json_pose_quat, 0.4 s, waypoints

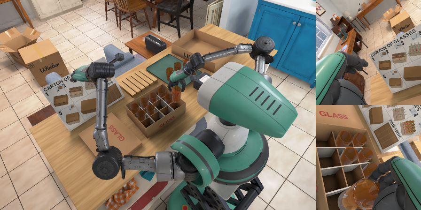R 421 -106 205, -1 0 -100, 77 64 -1, 32, tips 15 14 124, 16 77 126, 7 45 63, -10 42 56, -22 41 51. L 526 307 455, 27 5 -96, -95 -17 -27, 96, tips 15 12 123, 21 -106 124, 4 -106 125, -13 -107 122, -28 -104 102. Base. Camera -150 498 1029, 51 -41 -75, -67 -74 -5
{"right": {"position": [0.421, -0.106, 0.205], "rotation": [0.004, -0.422, -0.906, 0.004], "gripper": 0.032, "thumb": [0.015, 0.014, 0.124], "index": [0.016, 0.077, 0.126], "middle": [0.007, 0.045, 0.063], "ring": [-0.010, 0.042, 0.056], "little": [-0.022, 0.041, 0.051]}, "left": {"position": [0.526, 0.307, 0.455], "rotation": [0.104, -0.760, 0.636, -0.089], "gripper": 0.096, "thumb": [0.015, 0.012, 0.123], "index": [0.021, -0.106, 0.124], "middle": [0.004, -0.106, 0.125], "ring": [-0.013, -0.107, 0.122], "little": [-0.028, -0.104, 0.102]}, "base": [0.000, 0.000, 0.000]}

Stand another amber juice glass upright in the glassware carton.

{"right": {"position": [0.421, -0.106, 0.145], "gripper": 0.017, "thumb": [0.016, 0.030, 0.122], "index": [0.017, 0.062, 0.123], "ring": [-0.010, 0.042, 0.057], "little": [-0.021, 0.040, 0.051]}, "left": {"position": [0.525, 0.308, 0.456], "rotation": [0.103, -0.760, 0.636, -0.089]}}
